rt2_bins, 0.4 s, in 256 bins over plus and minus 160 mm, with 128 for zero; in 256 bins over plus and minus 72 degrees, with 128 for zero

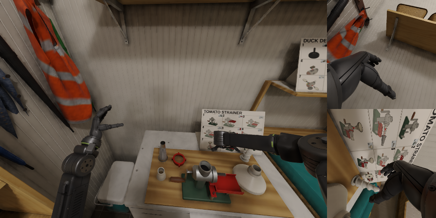R 595 -388 157, -15 -78 -61, 99 -15 -5, 68, tips 12 -2 104, 18 79 105, 3 80 105, -11 79 102, -23 80 90. L 509 243 400, 77 -63 0, -53 -65 -55, 81, tips 13 10 103, 18 -89 104, 3 -90 105, -11 -90 102, -24 -88 86. Base. Camera 143 7 684, 84 6 -55, 7 -100 0

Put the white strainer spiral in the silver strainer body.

0 138 99 108 107 129 126 45 128 128 128 128 128 128 128 127 128 128 128 128 128 128 128 128 128 128 128 128 128 0 128 128 128 128 128 128 128 128 128 128 128 128 128 128 128 128 128 128
